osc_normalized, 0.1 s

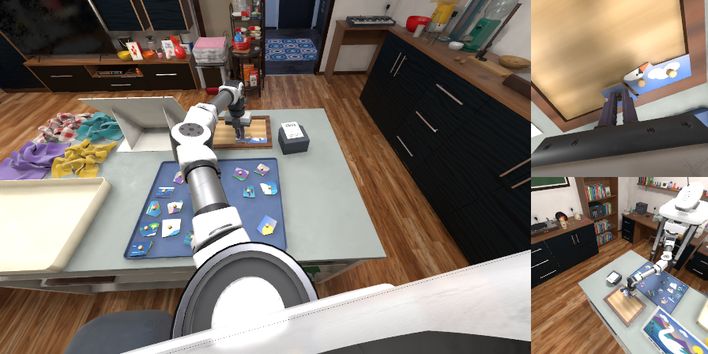R 926 -39 48, 0 0 -100, -35 -94 0, 10. Base. Camera 242 -16 611, 59 -13 -80, -21 -98 0

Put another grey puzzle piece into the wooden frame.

[-0.001, -0.002, -0.006, 0.000, 0.000, 0.000, 1.00, 0.000, 0.000, 0.000]
